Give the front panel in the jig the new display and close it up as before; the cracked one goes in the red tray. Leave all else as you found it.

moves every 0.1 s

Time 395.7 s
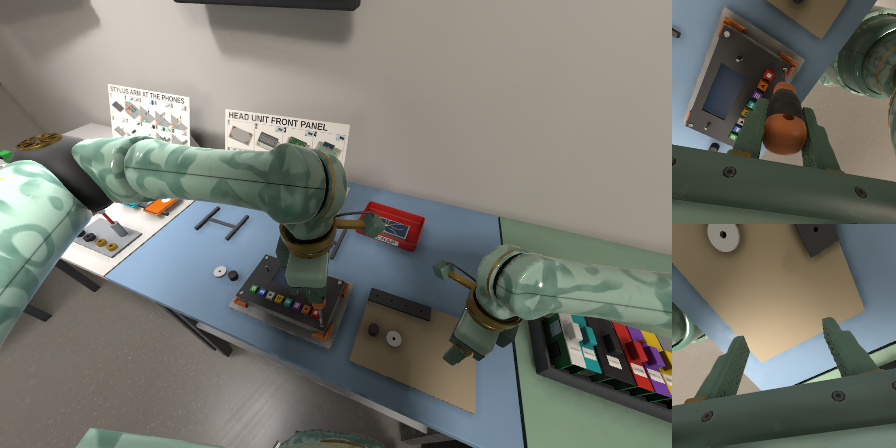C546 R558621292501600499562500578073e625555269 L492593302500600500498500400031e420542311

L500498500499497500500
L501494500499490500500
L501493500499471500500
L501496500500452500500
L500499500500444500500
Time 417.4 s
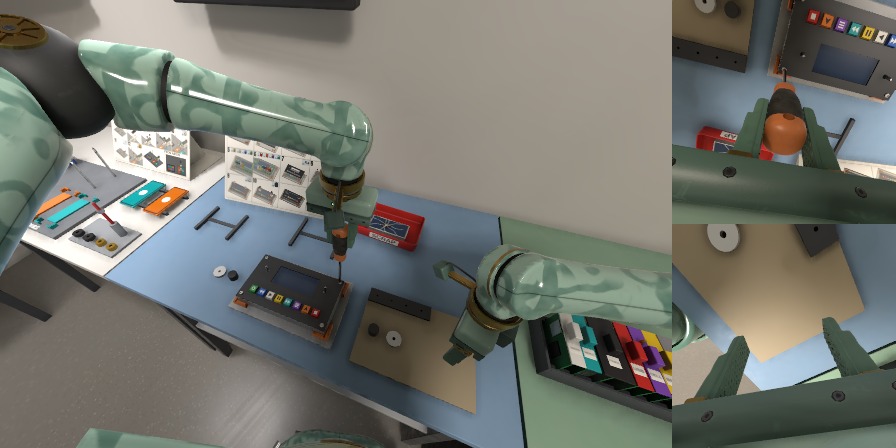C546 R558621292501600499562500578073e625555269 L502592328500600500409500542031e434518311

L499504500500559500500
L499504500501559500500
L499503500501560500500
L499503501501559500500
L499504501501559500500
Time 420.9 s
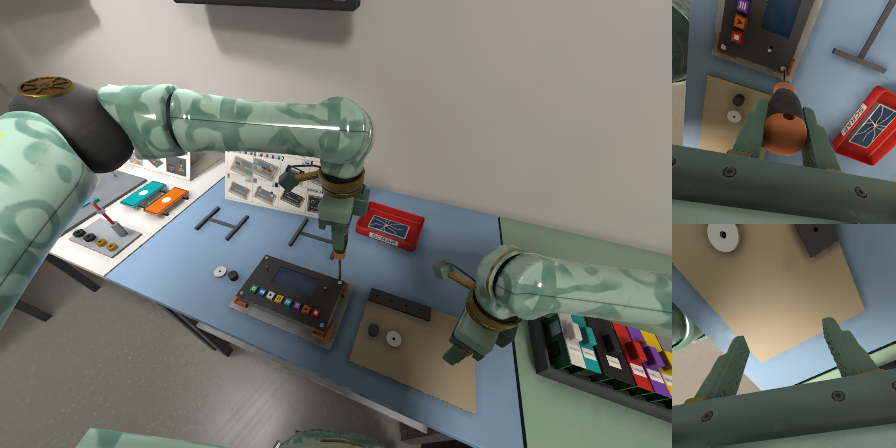C546 R558621292501600499562500578073e625555269 L502591328500600500512500599031e431527312

L500499500499442500500
L500499500499442500500
L500499499500443500500
L499499499500443500500
L500499499500442500500
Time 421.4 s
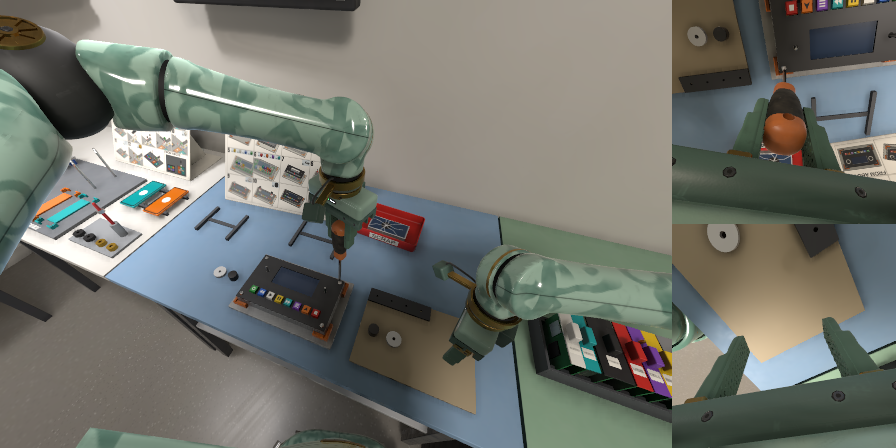C546 R558621292501600499562500578073e625555269 L502591328500600500416500555031e434516310

L500499500500443500500
L500499500500443500500
L500499499499443500500
L499499499500447500500e504489495
L500499500500467500500
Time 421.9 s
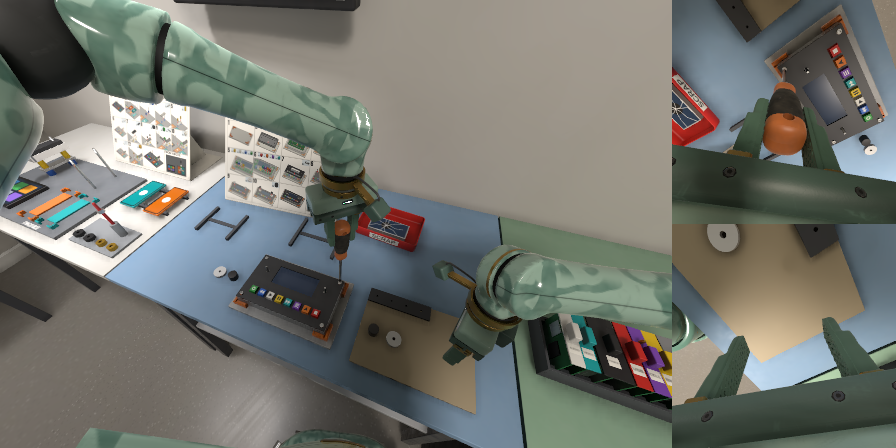C546 R558621292501600499562500578073e625555269 L502591328500600500412500453031e439506307

L500499500500489500500
hold
hold
hold
L499501500
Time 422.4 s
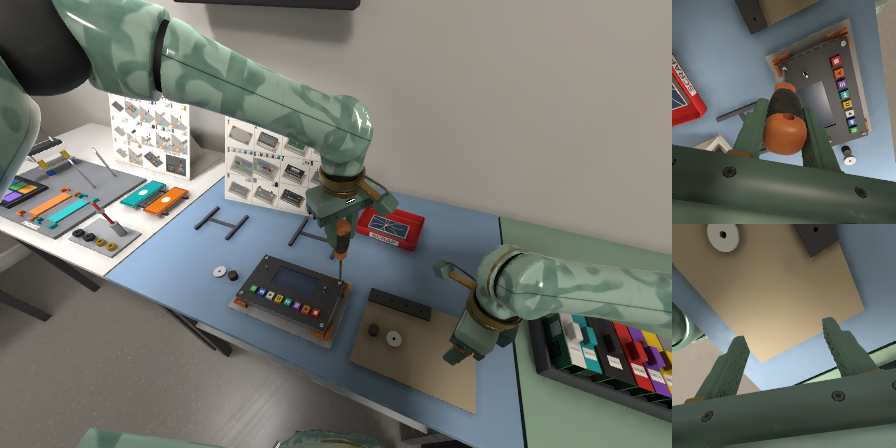C546 R558621292501600499562500578073e625555269 L502591328500600500417500444031e439506306

L499502500
L499504499
L500505499500504500500
L500504500500524500500
L500503500500547499500
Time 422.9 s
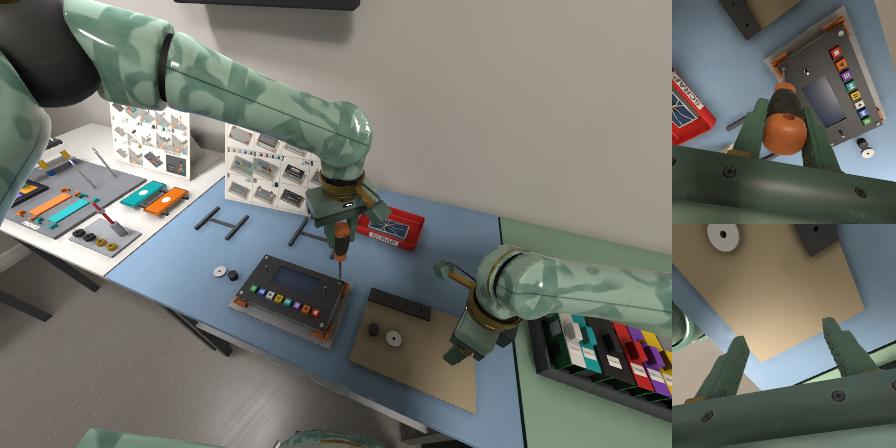C546 R558621292501600499562500578073e625555269 L502593328499600500405499467031e439509308

L499503500500557499500
L500503500500558499500
L500503500500559500500
L500503500500559500500
L500503500500559500500
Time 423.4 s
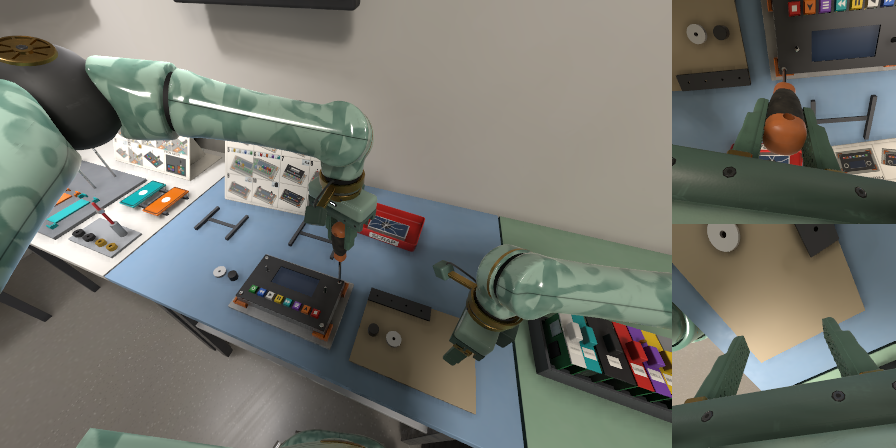C546 R558621292501600499562500578073e625555269 L502593328500600500429500570031e433520311

L499503500501559500500
L499503500501559499500
L499503500501559500500
L500503500501559500500
L500503501501559500500
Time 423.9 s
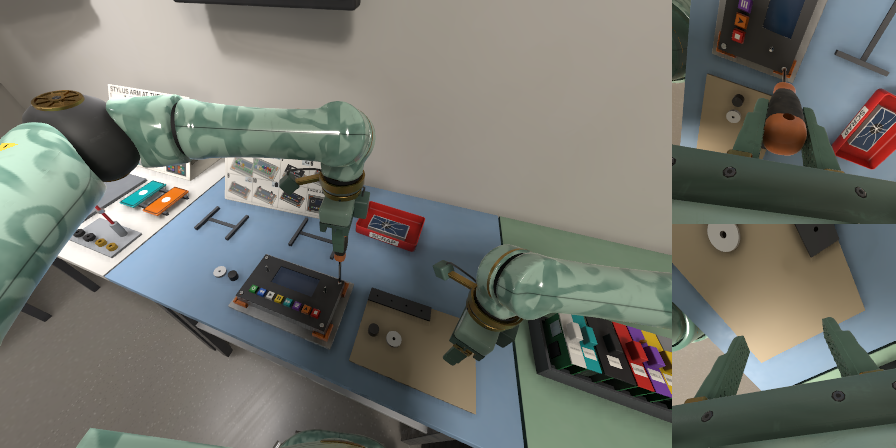C546 R558621292501600499562500578073e625555269 L502593328500600500532501595031e431532313

L500503501501559500500
L499503501501559499500
L499503500501559499500
L500503500501559499500
L500503500501559499500
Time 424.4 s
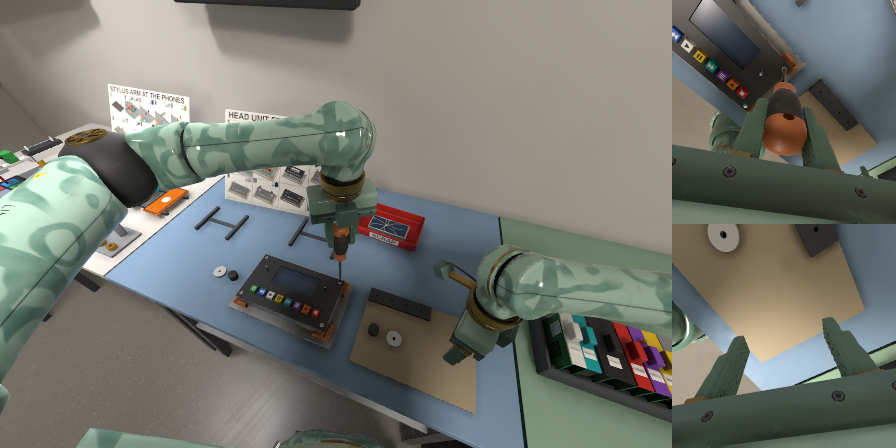C546 R558621292501600499562500578073e626555269 L502593328500600499599501512031e431542313

L500503500501559499500
L500503500501559499500e502525497
L500503500501559499500
L500503500500560499500
L500503501500555499500
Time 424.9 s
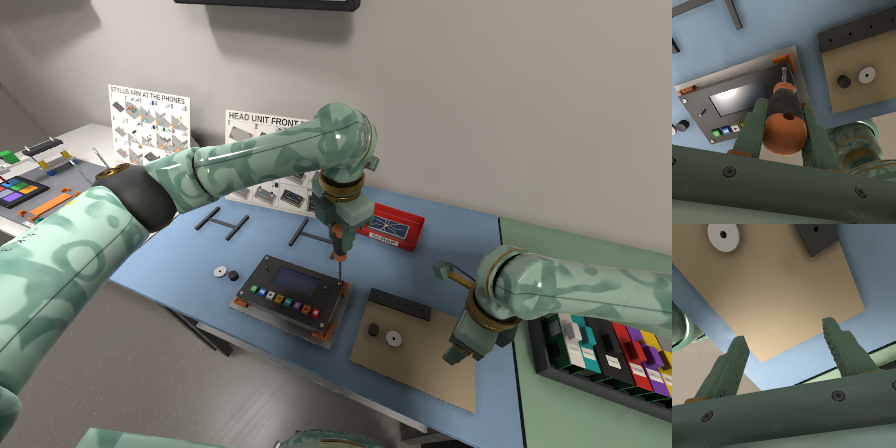C546 R558621292501600499562500578073e625555269 L502593328499600500555500417031e433553312

L500503500500534499500
L500503500500512499500
hold
hold
L500498500500496499500
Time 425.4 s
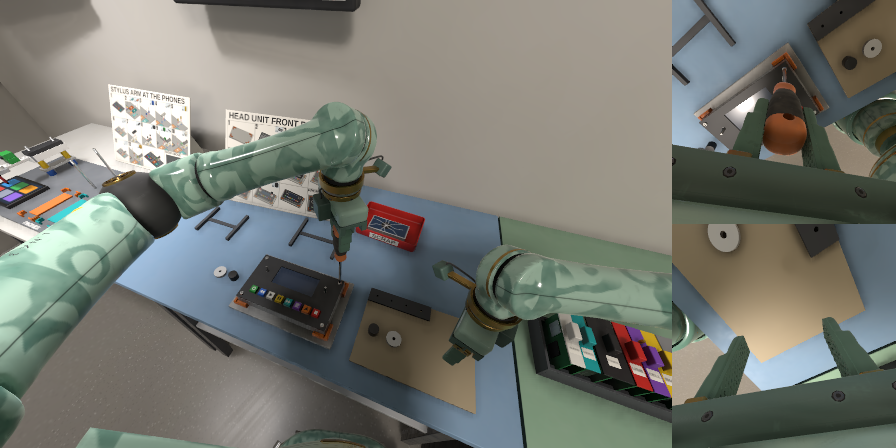C546 R558621292501600499562500578073e625555269 L502593328500600499538500408031e433555312

L500494499500489499500
L500493499501471500500e497489502
L500497499500453500500
L500499500500444500500
L500499500500442500500
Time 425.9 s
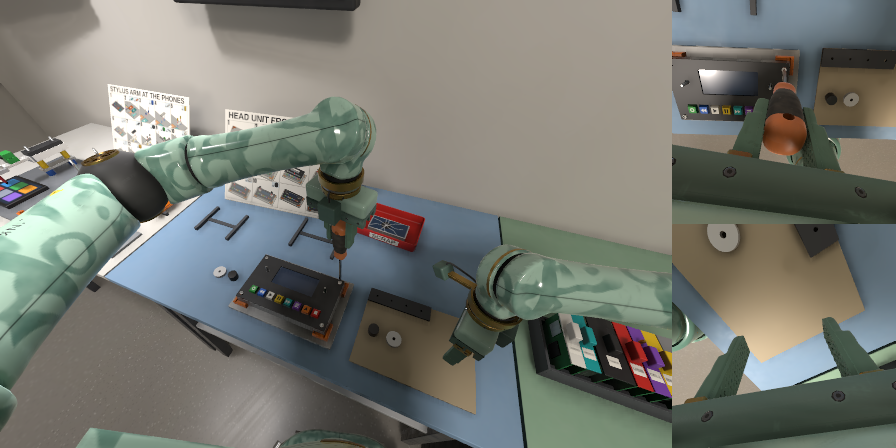C546 R558621292501600499562500578073e625555269 L502591328500600500591500459031e432548313

L500499500500442500500
L500499500499443500500
L500499500499443500500
L500499500500443500500e499483500
L500498500500442500500
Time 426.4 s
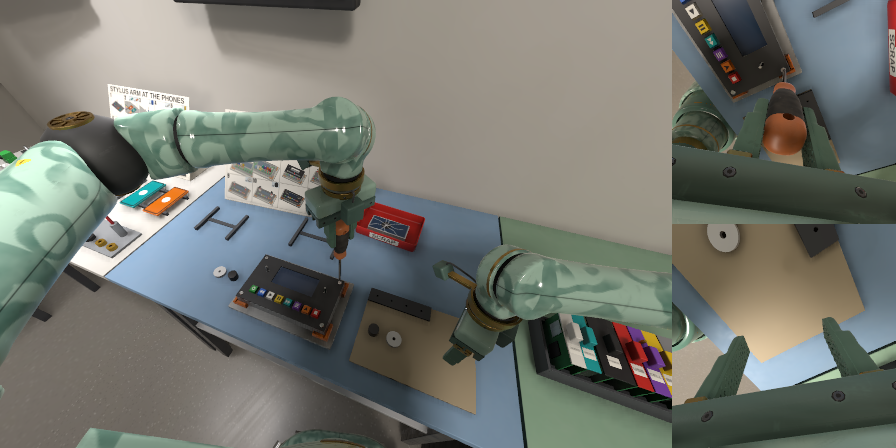C546 R558621292501600499562500578073e625555269 L502591328500600500578500563031e431537313

L500498499500443500500
L500499500500442500500
L500500500499442500500
L500499499499443500500
L500499499500442500500
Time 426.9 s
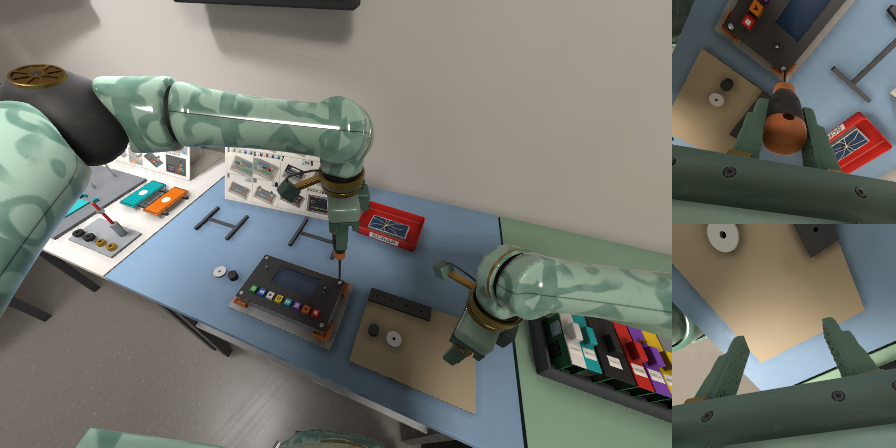C546 R558621292501600499562500578073e625555269 L502591328500600500479500598031e432526312

L500499500500442500500
L500499500499443500500
L499499499499443500500
L499499499500442500500
L500499499500442500500
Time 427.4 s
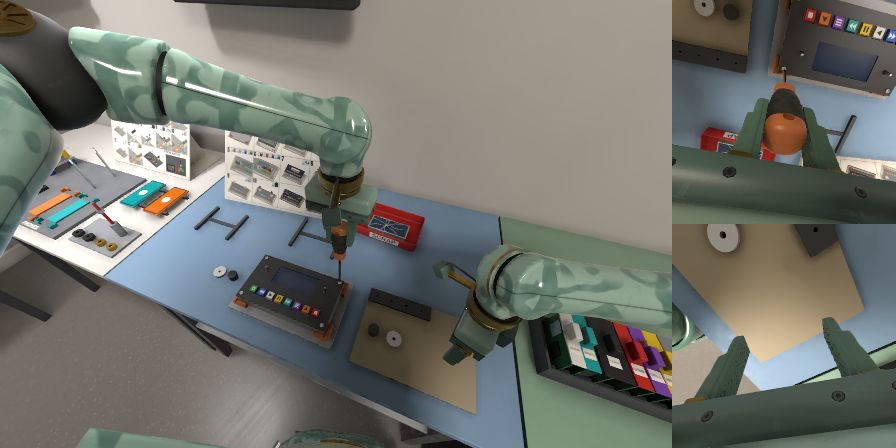C546 R558621292501600499562500578073e626555269 L502591328500600500403500525031e435515310

L500499500500443500500
L500499500500443500500
L500499499500446500500
L500502499500467500500e503497499
L499506499500493500500
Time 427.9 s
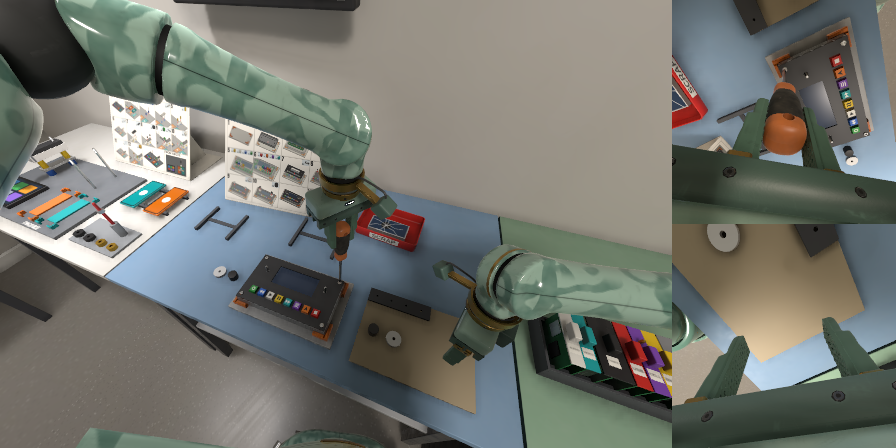C546 R558621292501600499562500578073e625555269 L502592328500600500416500445031e439507307

L499506500500523500500
L500503500500547500500
L500503500500558500500
L499503500500559500500
L499503500500559499500
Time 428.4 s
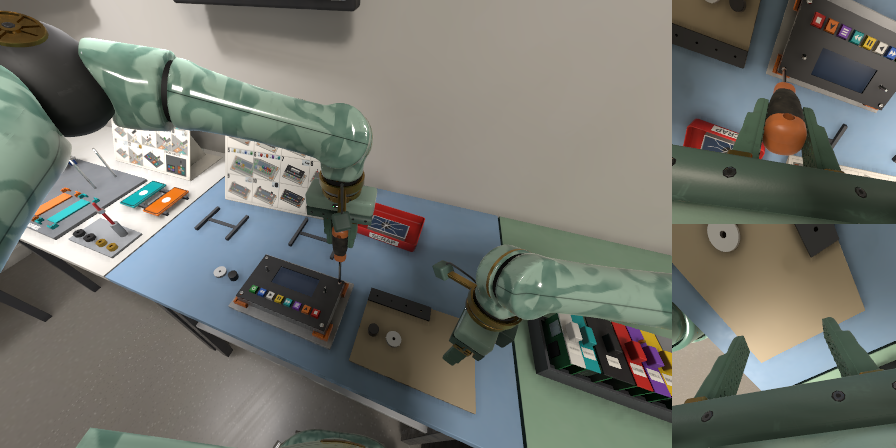C546 R558621292501600499562500578073e625555269 L502593328500600500405500532031e435516310

L499503500500559500500
L500503500500560500500
L500502501500560500500
L499502500501559500500
L499503500501559500500
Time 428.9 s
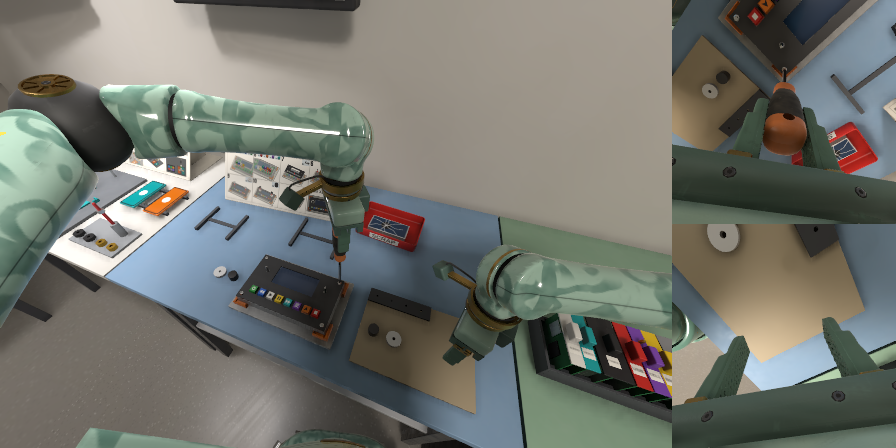C546 R558621292501600499562500578073e625555269 L502593328500600500487500599031e432528312

L500502500501560500500
L500502501501560500500
L499502501501560500500
L499502500501560499500
L499502500501560499500
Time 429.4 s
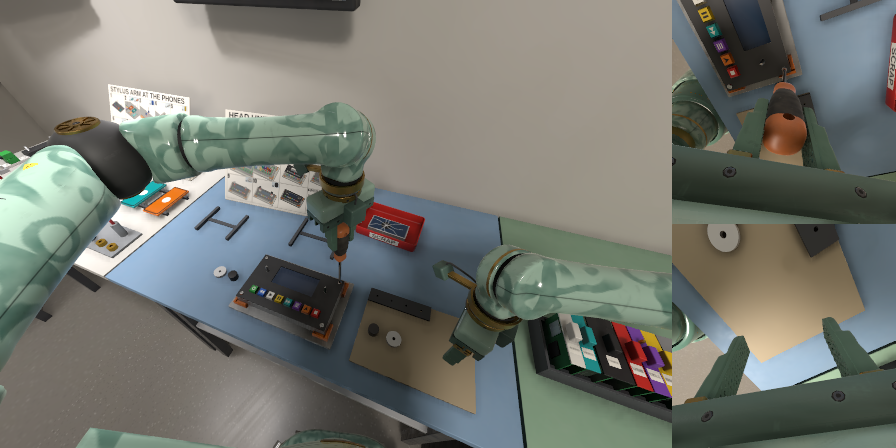C546 R558621292501600499562500578073e625555269 L502593328500600499584501554031e431538313

L500502500501560499500
L500502501501559499500
L500502500501559499500
L500502500501559499500
L500503500501560499500
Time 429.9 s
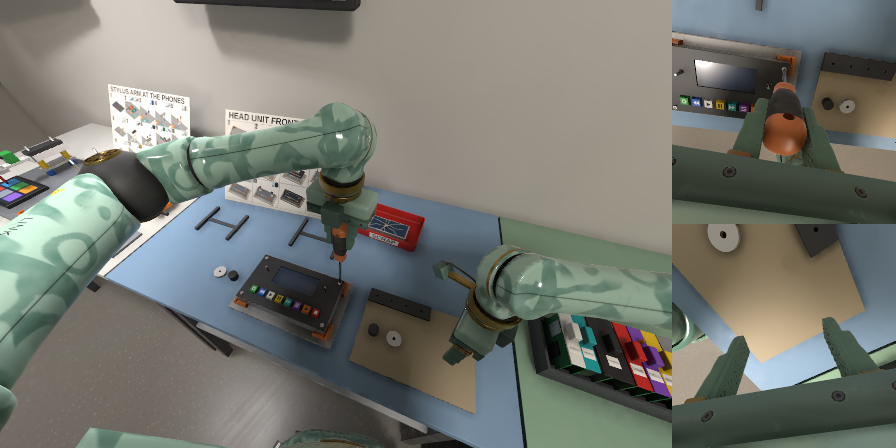C546 R558621292501600499562500578073e625555269 L502593328499600500586500449031e432548313

L500503501500560499500
L500502500500556499500
L500502500500534499500
L500502500500513499500
hold
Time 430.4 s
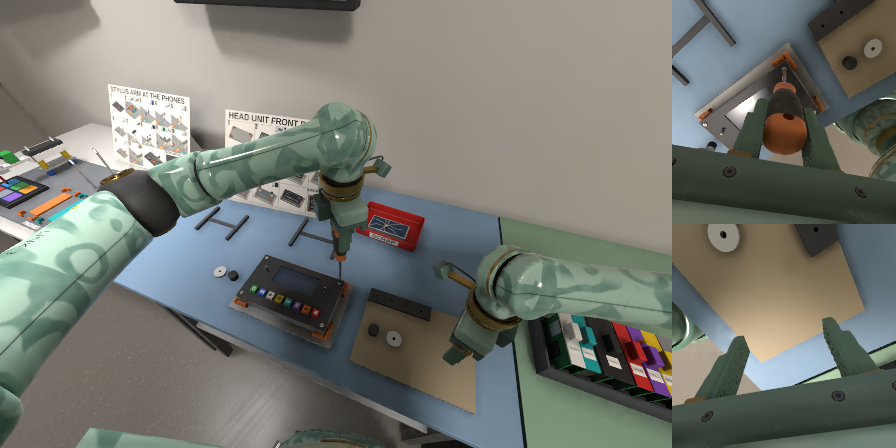C546 R558621292501600499562500578073e625555269 L502593328499600500537500407031e433554312

hold
L500498500500496499500
L499494500500489499500
L500494499500471500500
L500497499500453500500e496485502
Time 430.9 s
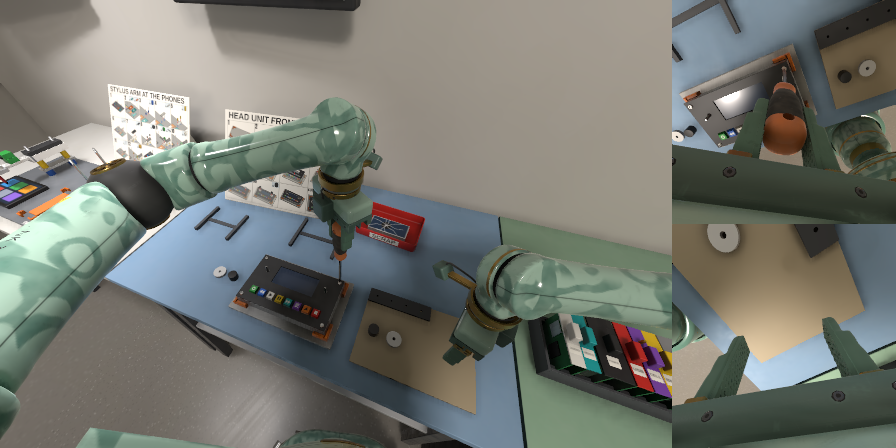C546 R558621292501600499562500578073e625555269 L502592328500600500565500424031e432551312

L500498500500444500500
L500499500500443500500
L500499500500443500500
L500499500500443500500
L500499500500442500500
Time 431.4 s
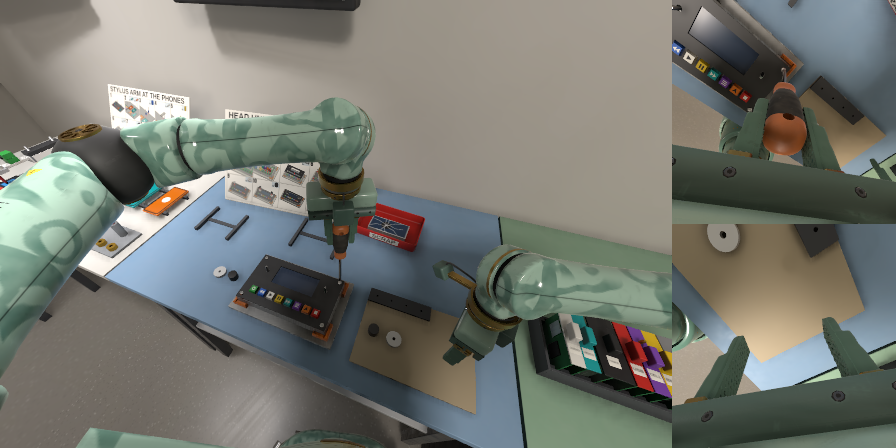C546 R558621292501600499562500578073e625555269 L502592328500600500597500523031e431540313

L500499499499443500500
L500499499499442500500
L500499500500443500500
L500499500500443500500
L500499500499443500500
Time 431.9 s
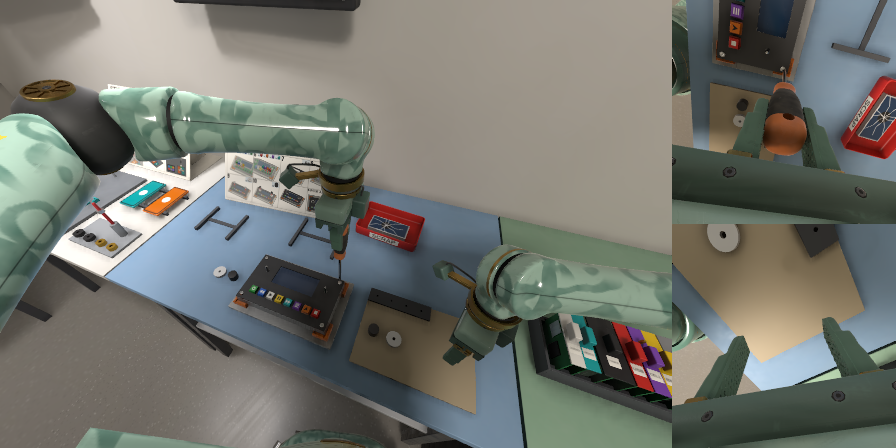C546 R558621292501600499562500578073e625555269 L502592328500600500523500597031e431529312

L500499500499443500500
L500499500500442500500
L500499499500443500500
L499499499499443500500
L499498500499443500500
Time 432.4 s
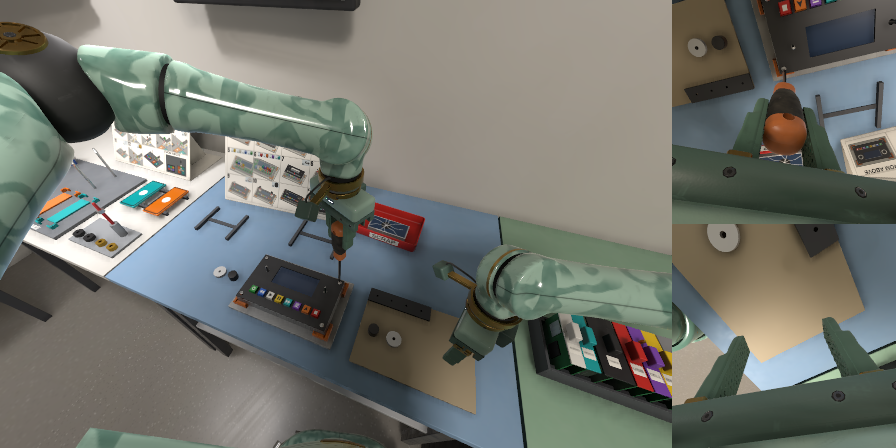C546 R558621292501600499562500578073e625555269 L502592328500600500424500564031e434518311

L500498500500442500500
L500499499500443500500
L500499499500443500500
L500499499500443500500
L499500500499446500500e507490496
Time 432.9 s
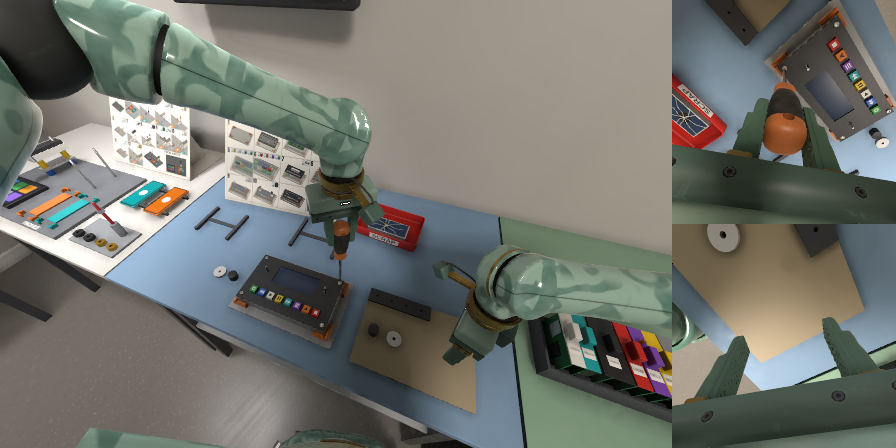C546 R558621292501600499562500578073e625555269 L502592328500600500408500461031e439507307

L499503499499467500500e501502501
L499506500500493500500
L500505500501524500500
L500503499500548500500
L500503500500557500500
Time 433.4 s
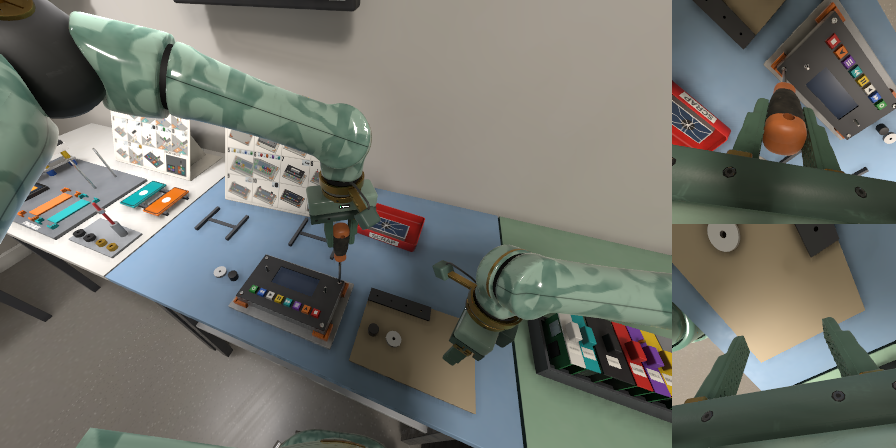C546 R558621292501600499562500578073e625555269 L502593328500600500401500489031e437511309

L499503500500559500500
L499503500500559500500
L499503500500560500500
L500503500500560500500
L500503500500560500500
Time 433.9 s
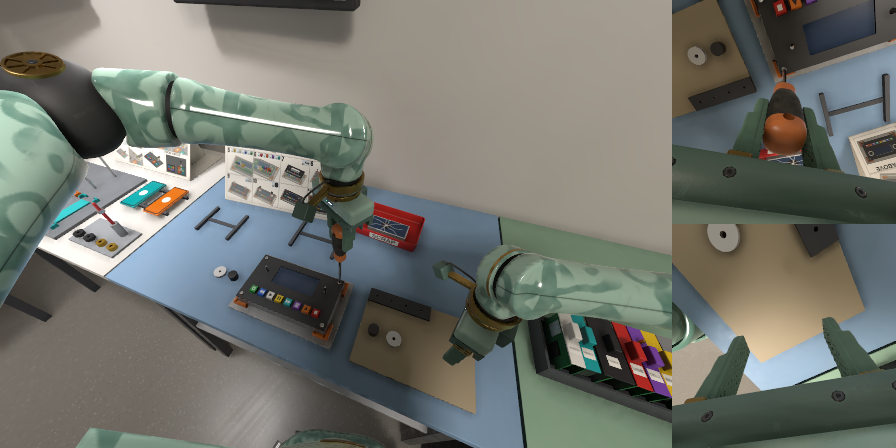C546 R558621292501600499562500578073e625555269 L502593328500600500446500584031e433523312

L499503500501559500500
L499503500501560500500
L499503501501559500500
L499503501501559500500
L500503501501560500500
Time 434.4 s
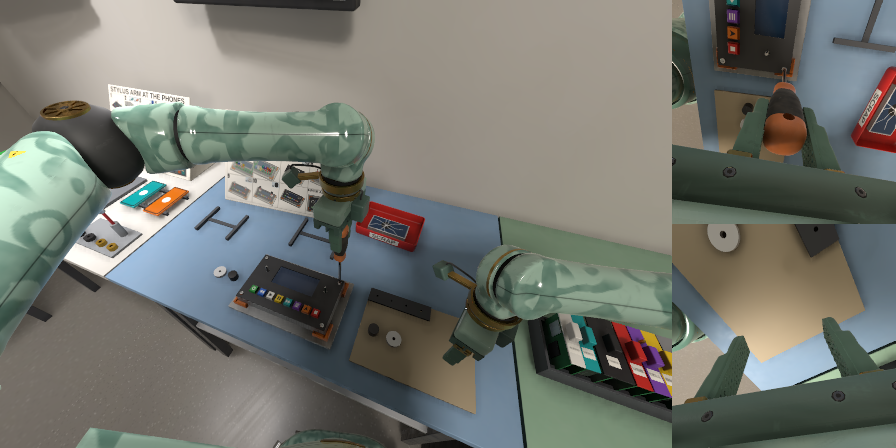C546 R558621292501600499562500578073e625555269 L502593328500600499553501585031e431534313

L500503500501560500500
L499503500501559499500
L499503500501559499500
L499503501501560499500
L500503501501560499500
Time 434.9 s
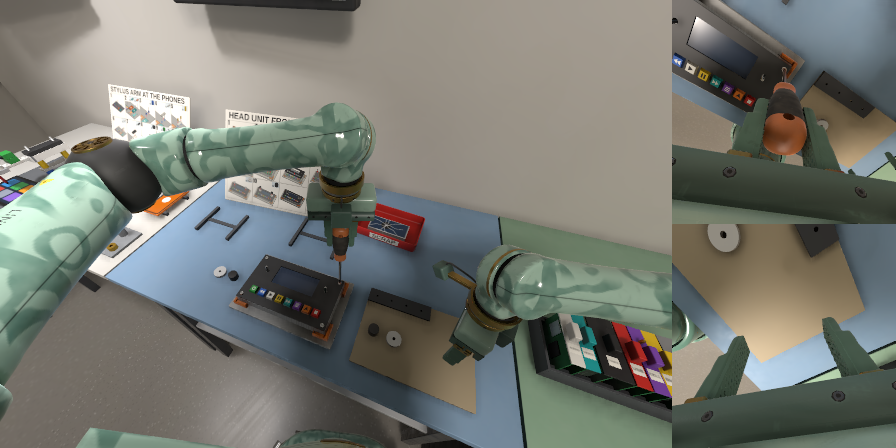C546 R558621292501600499562500578073e625555269 L502593328500600499600500490031e431544313

L500503500501559499500
L500503500501559499500
L500503500501559499500
L500503500501555499500
L500503500500535499500
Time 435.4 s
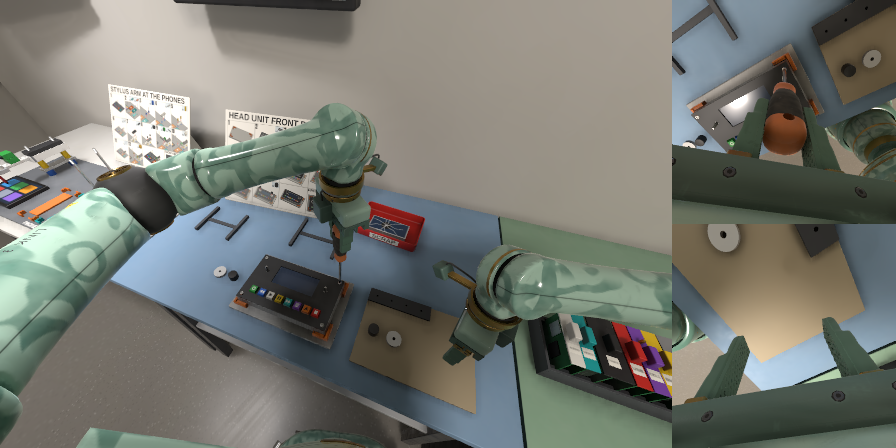C546 R558621292501600499562500578073e625555269 L502593328500600500542500409031e433553312

L500503501500513499500
hold
hold
L500498500500497500500
L500494499500489500500
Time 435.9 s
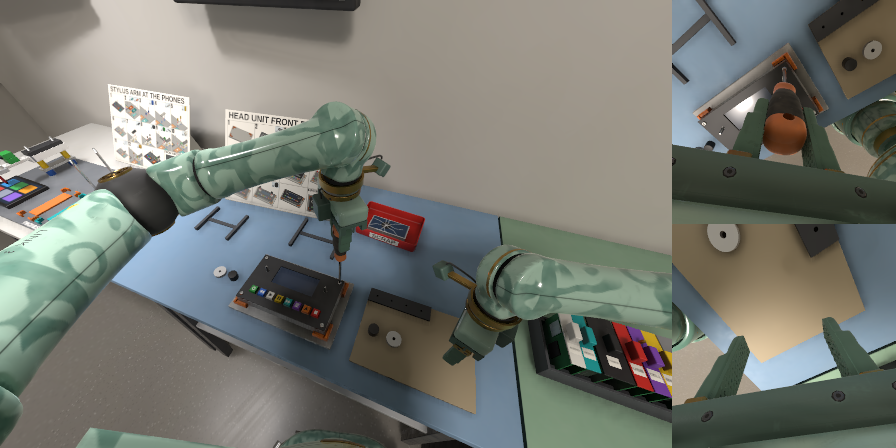C546 R558621292501600499562500578073e625555269 L502593328500600499541500409031e433554312

L500494499500470499500
L500497499500453500500
L500498500500445500500
L500499500500442500500
L500499500500442500500e498483501
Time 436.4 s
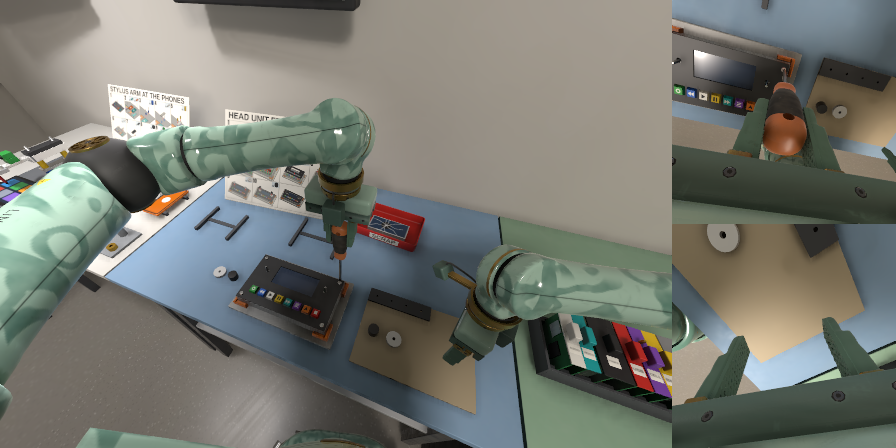C546 R558621292501600499562500578073e625555269 L502592328500600500598500480031e431544313

L500499500500442500500
L500499500499443500500
L500499499499443500500
L500499499500443500500
L500499500500443500500
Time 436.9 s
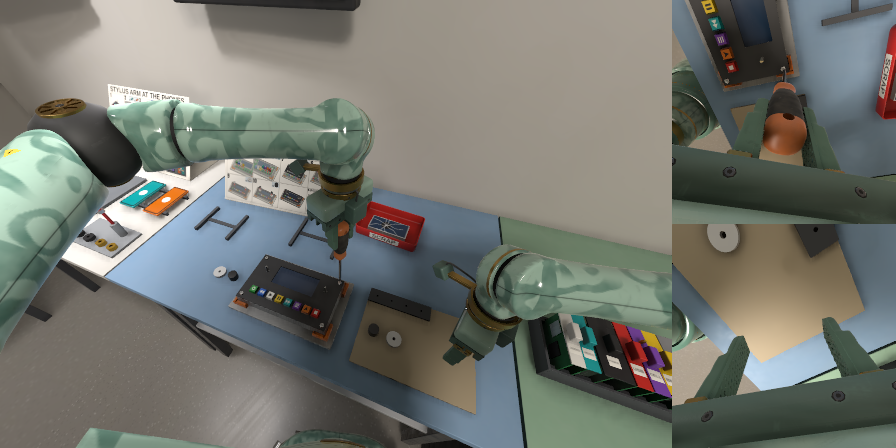C546 R558621292501600499562500578073e625555269 L502592328500600500562499578031e431534313

L500499500499443500500
L500499500499443500500
L499499500500442500500
L499499500500442500500
L500499499499443500500
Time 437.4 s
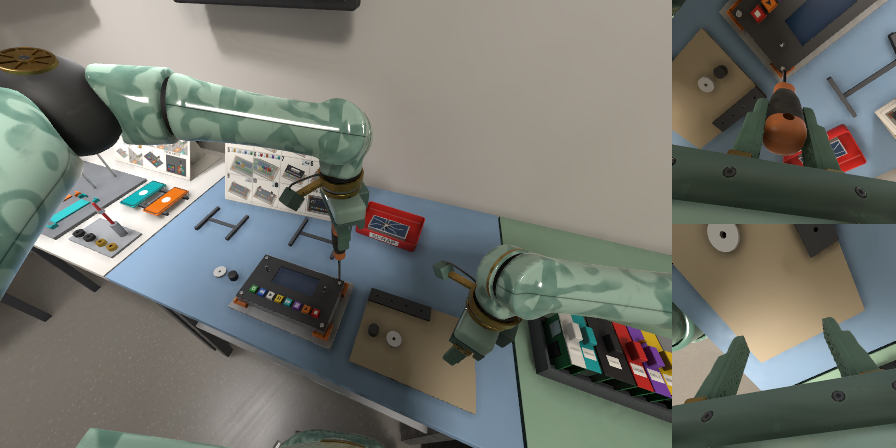C546 R558621292501600499562500578073e625555269 L502592329500600500458500591031e432522311

L500499499499443500500
L500499500500443500500
L500499500500442500500
L500499499499442500500
L499498499499442500500
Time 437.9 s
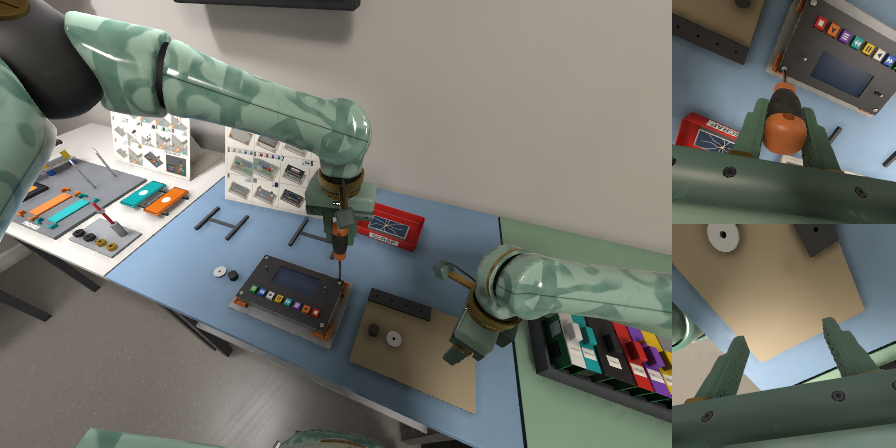C546 R558621292501600499562500578073e625555269 L502592328500600500400500503031e436512309

L499499499500443500500
L500500500500447500500e507488495
L500503500500467500500
L499506500500493500500
L500505499500523500500
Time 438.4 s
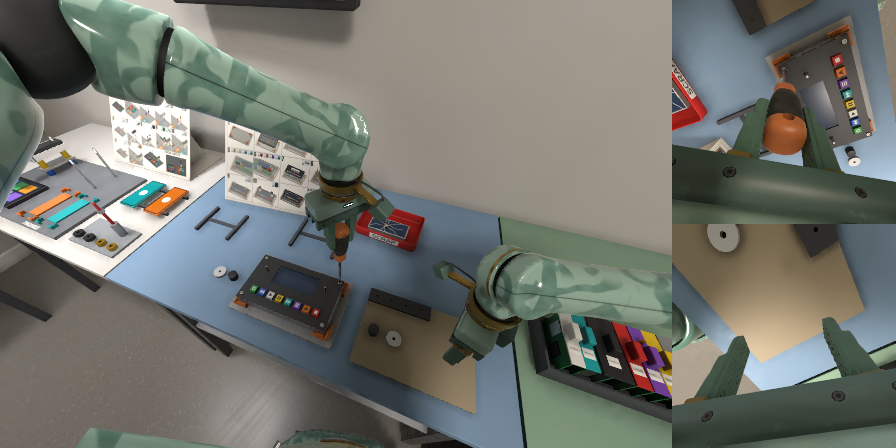C546 R558621292501600499562500578073e625555269 L501593329500600500413500451031e440507307

L500503499500547500500
L500503500500558500500
L499503500500560500500
L499503500500560500500
L499503500500560500500
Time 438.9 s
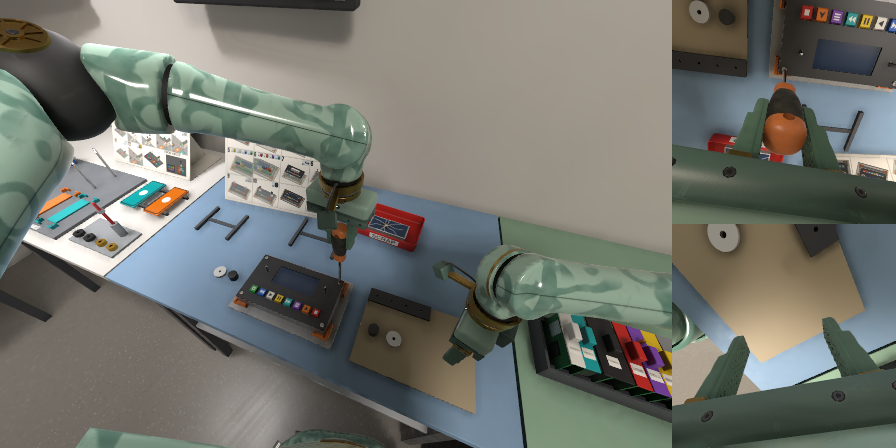C546 R558621292501600499562500578073e625555269 L502593328500600500415500553031e434518311

L500503500500559500500
L500503500500559500500
L499503500501560500500
L499503500501559500500
L499503501501560500500
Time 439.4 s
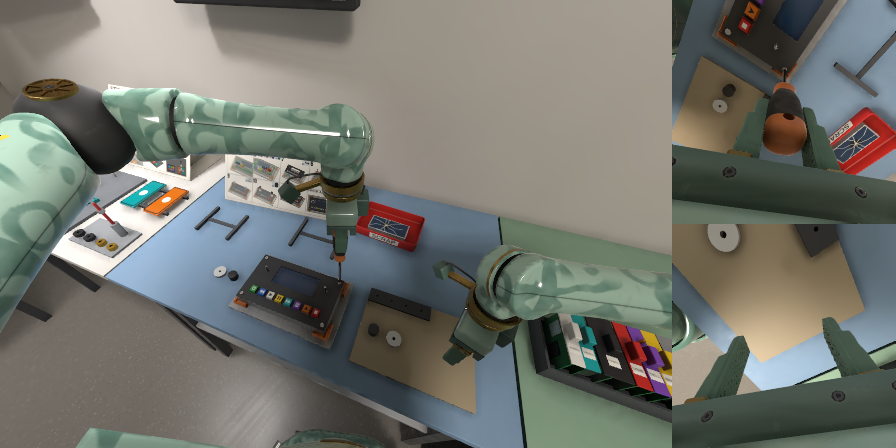C546 R558621292501600499562500578073e625555269 L502593328500600500510500599031e432529313

L499503501501560500500
L499503501501560500500
L499503501501560499500
L499503501501560499500
L500503500501559499500
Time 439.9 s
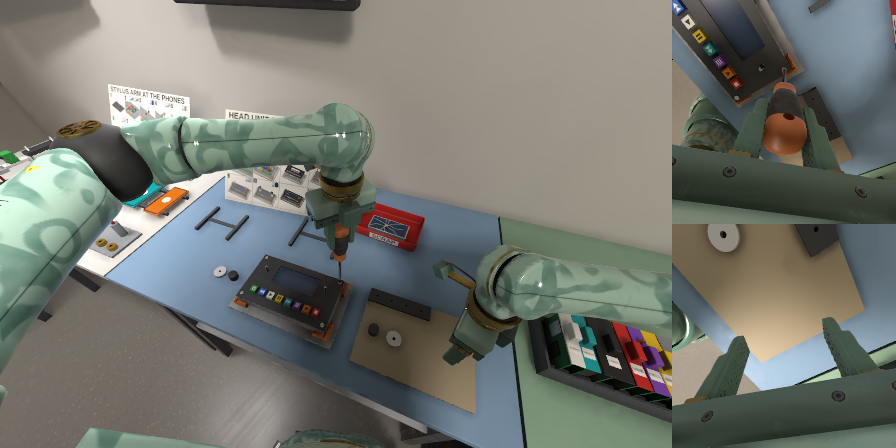C546 R558621292501600499562500578073e626555269 L502593328500600499594500534031e431539313

L500503500501560499500
L500503500501559499500
L500503500501559499500
L500503500501560499500
L500503501500560499500
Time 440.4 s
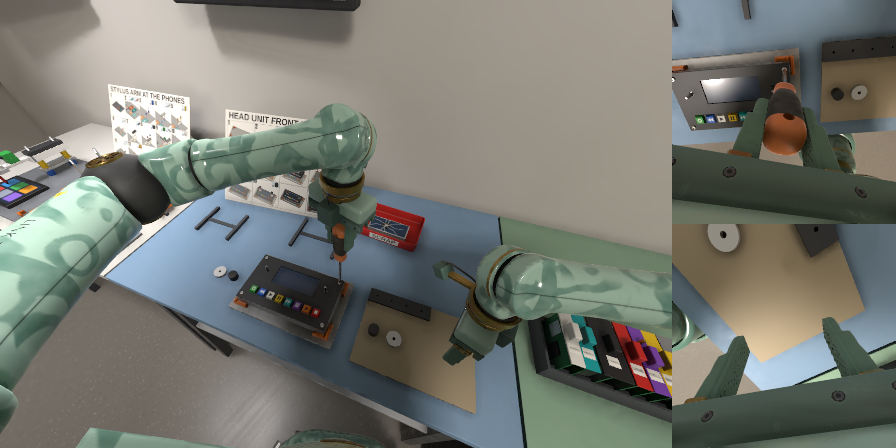C546 R558621292501600499562500578073e625555269 L502593328499600500572500430031e432549313

L500503501500555499500
L500503500500535499500
L499503500501513499500
hold
L500503500
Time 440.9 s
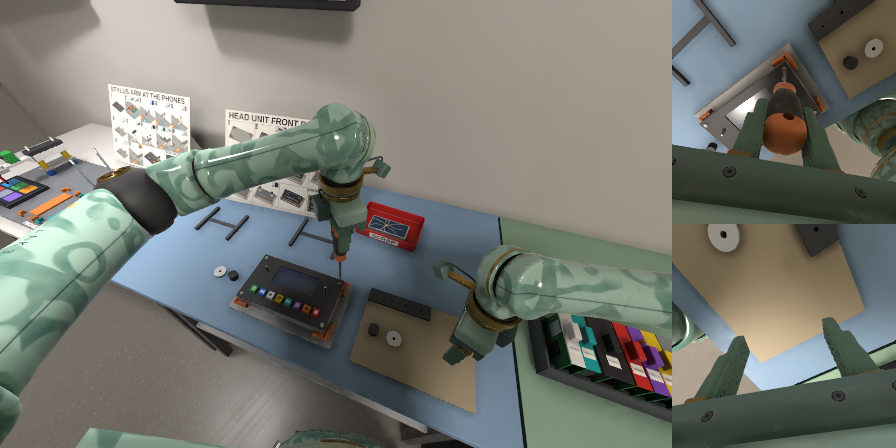C546 R558621292501600499562500578073e625555269 L502593328500600500537500407031e433554312

L500502500
L500498500500497499500
L500494500500489499500
L500494500500471500500
L500497499500452500500
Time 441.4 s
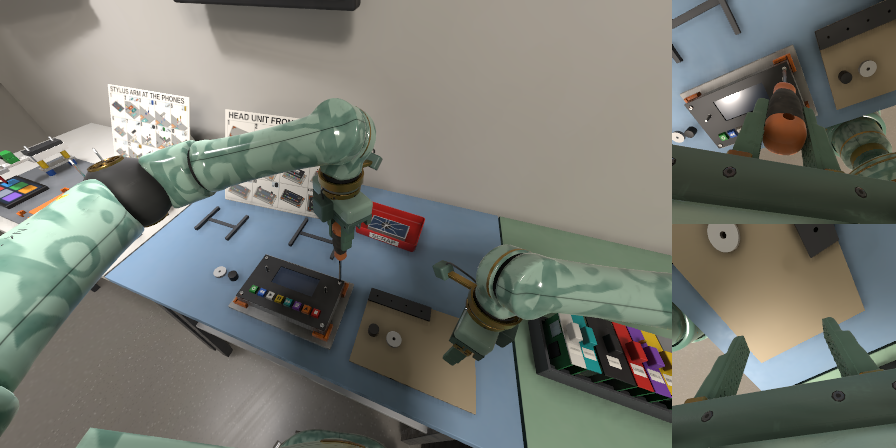C546 R558621292501600499562500578073e625555269 L502592328500600500565500424031e432550312

L500498500500444500500
L500498500500443500500
L500499500500442500500
L500499500500442500500e498484500
L500499500499443500500
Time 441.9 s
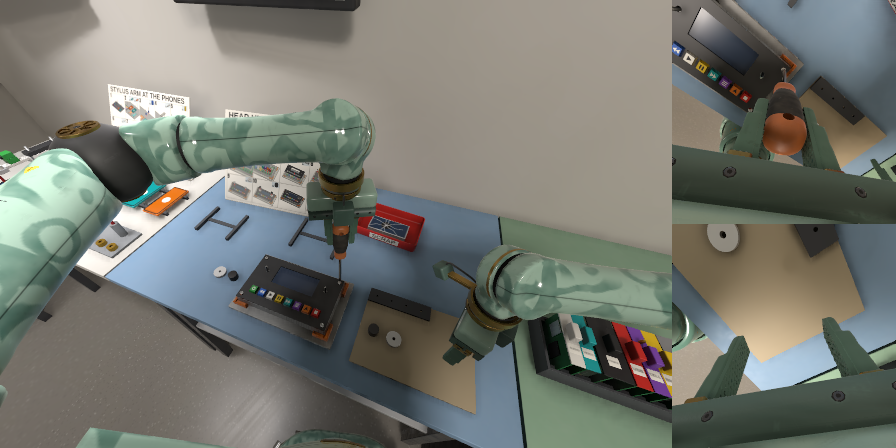C546 R558621292501600499562500578073e625555269 L502592328500600500597500523031e431539313

L500499500499443500500
L500499500500443500500
L500499500500443500500
L500499499500443500500
L500499500500442500500
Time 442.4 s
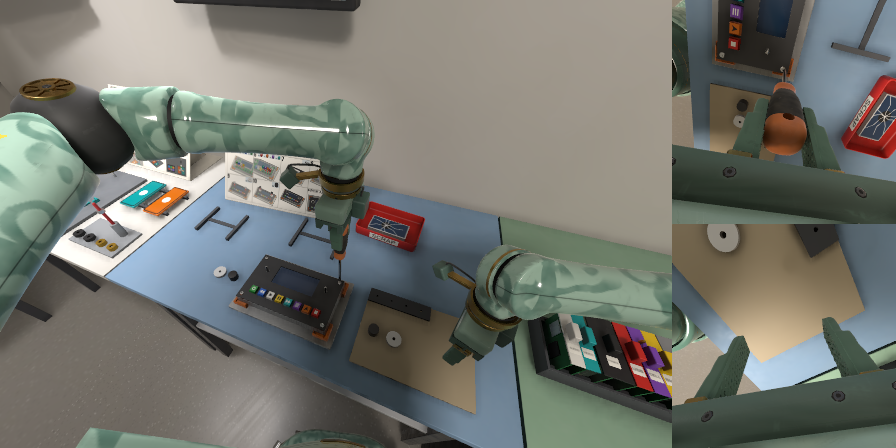C546 R558621292501600499562500578073e625555269 L502592329500600501523499597031e431529312

L499499500499442500500
L499499499499443500500
L500499499500443500500
L500499499500442500500
L500499500499442500500
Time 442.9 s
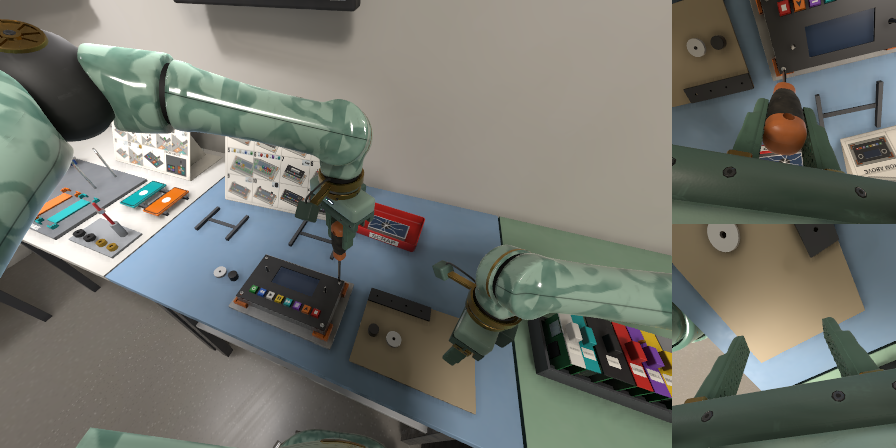C546 R558621292501600499562500578073e625555269 L502592329500600500423500564031e434518311

L500499500499442500500
L500499500500443500500
L499499499500443500500
L499499499500443500500
L499499499500446500500e509486494
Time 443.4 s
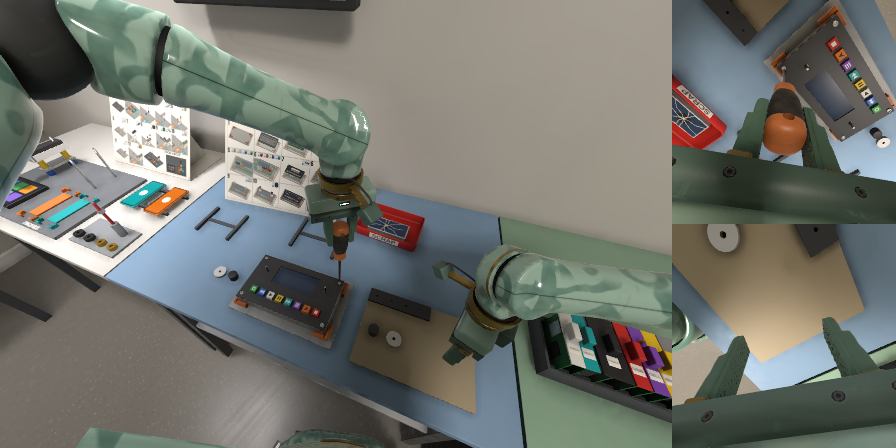C546 R558621292501600499562500578073e625555269 L501592329500600500408500462031e439507307

L500502499500467500500
L500506500500493500500
L500506500500523500500
L500503500500547500500
L500503500500558500500
